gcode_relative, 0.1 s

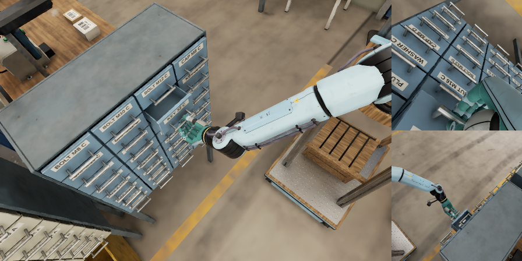R 754 -554 26, 0 -100 0, -1 0 -100, 0, tips 15 45 122, 18 56 124, 5 57 124, -12 60 121, -28 57 109. Camera 995 -192 736, -28 -37 -88, -68 72 -9

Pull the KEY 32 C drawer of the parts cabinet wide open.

G91 G1 X0.2 Y16.3 Z-0.3
